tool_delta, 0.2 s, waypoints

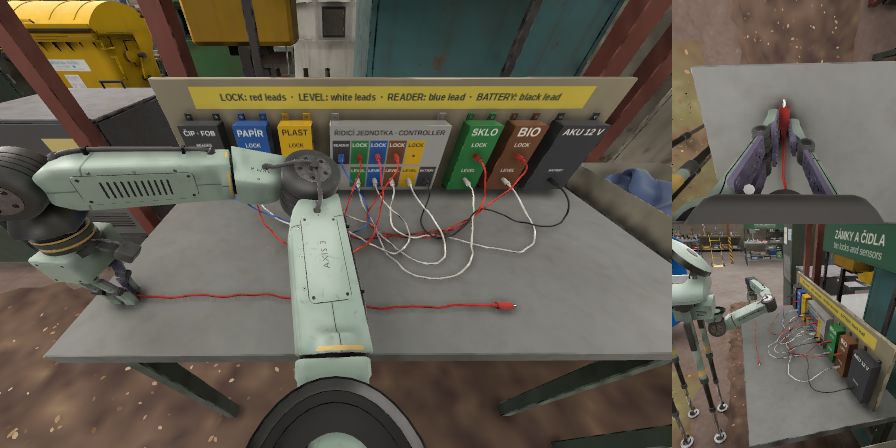R -408 390 236, -7 100 1, 2 -1 100, 12. Base. Head 0 42. Camera 409, 0 67 74, 100 0 0

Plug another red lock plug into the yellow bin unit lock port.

R498500489500500501488
